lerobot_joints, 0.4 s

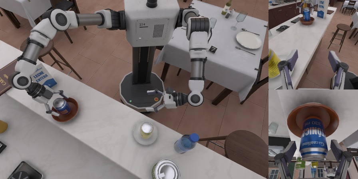R joints 136 40 57 3 -76 -100, 618 -517 81, 18 47 -86, -94 34 0, 87. L joints 124 -14 66 80 -82 58, 636 -84 109, -17 -92 -35, -98 19 0, 79. Torso joints 761. Camera 964 -186 818, -49 5 -87, 8 100 1
{"right_j1.pos": 135.5, "right_j2.pos": 40.0, "right_j3.pos": 56.5, "right_j4.pos": 2.7, "right_j5.pos": -76.3, "right_j6.pos": -100.2, "right_grip.pos": 90, "left_j1.pos": 123.8, "left_j2.pos": -14.1, "left_j3.pos": 65.5, "left_j4.pos": 79.8, "left_j5.pos": -82.3, "left_j6.pos": 57.9, "left_grip.pos": 82, "t1.pos": 760.8}

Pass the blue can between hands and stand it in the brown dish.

{"right_j1.pos": 136.0, "right_j2.pos": 40.2, "right_j3.pos": 55.3, "right_j4.pos": 2.3, "right_j5.pos": -77.8, "right_j6.pos": -99.9, "right_grip.pos": 90, "left_j1.pos": 123.8, "left_j2.pos": -14.0, "left_j3.pos": 65.5, "left_j4.pos": 79.8, "left_j5.pos": -82.3, "left_j6.pos": 57.9, "left_grip.pos": 82, "t1.pos": 760.9}
